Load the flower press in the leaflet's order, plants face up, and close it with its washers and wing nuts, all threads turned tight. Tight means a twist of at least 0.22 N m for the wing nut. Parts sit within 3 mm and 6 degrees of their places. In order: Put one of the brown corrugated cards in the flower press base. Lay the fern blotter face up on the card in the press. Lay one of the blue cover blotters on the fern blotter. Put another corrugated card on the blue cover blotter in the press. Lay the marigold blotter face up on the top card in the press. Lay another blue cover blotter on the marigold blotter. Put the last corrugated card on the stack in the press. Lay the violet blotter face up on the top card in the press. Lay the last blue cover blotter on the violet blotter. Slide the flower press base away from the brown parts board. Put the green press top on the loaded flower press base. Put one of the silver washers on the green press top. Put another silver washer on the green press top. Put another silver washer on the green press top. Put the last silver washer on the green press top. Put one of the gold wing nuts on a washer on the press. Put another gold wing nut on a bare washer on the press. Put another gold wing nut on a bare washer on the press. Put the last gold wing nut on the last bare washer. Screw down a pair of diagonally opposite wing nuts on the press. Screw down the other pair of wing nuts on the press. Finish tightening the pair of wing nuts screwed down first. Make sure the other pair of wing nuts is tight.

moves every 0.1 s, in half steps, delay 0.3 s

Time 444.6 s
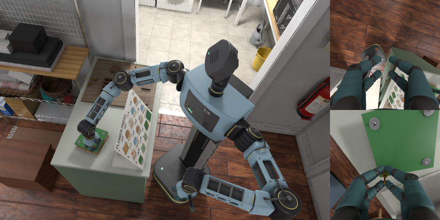C555 R421810390500600500551500586000t519493631i519508631m481506631r481492631e465722445 L542750312501600500402501482015t518515631i519484631m481485631r481516631e616689292

R502512502
hold
hold
Ri500485493m500489495r500511495
hold
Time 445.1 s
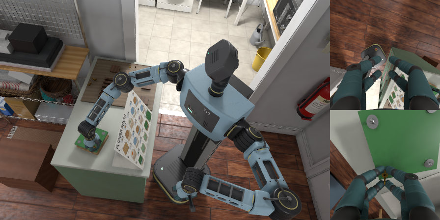C555 R421813390500600500552500586000t519493631i519508631m481506631r481492631e465723444 L542750312501600500402501482015t518515631i519484631m481485631r481516631e616689292

hold
R502500500500520500500
R502500500500546500500t499509496i501484492m501487494r501513494
R500500500500580500500t499510495i501482491m501486492r501514493
R500500500500608500500t499511495m501485492
R500500500500628500500
R500500500500636500500
